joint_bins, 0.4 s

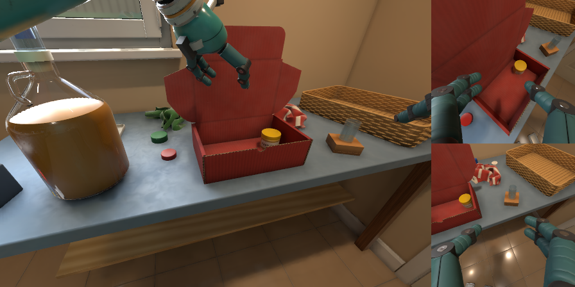R joints 26 46 -9 134 31 -87 125, 484 -254 192, 72 10 -68, 14 -99 1, 74, tips 0 -46 146, 12 45 147, -12 45 147. L joints 62 43 -41 111 42 -77 129, 570 76 213, 63 -29 -72, -44 -90 -2, 73, tips 0 46 145, 12 -45 147, -12 -45 147. Torso joints 473. Base. Head 12 32. Camera 196 18 287, 83 17 -53, 21 -98 0

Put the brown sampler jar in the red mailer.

128 128 128 128 128 128 128 149 128 128 128 128 128 128 128 128 128 126 167 156 127 181 120 99 149 128 128 128 128 128 128 128 128 128 128 128 128 128 128 128
